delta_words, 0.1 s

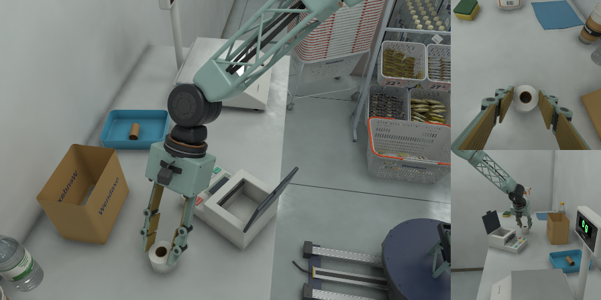R -154 726 396, -26 85 -46, -87 0 49, 57. Camera 798, -1 72 69, 100 1 0

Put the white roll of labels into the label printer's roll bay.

R up 11 tipaway 0 close 8
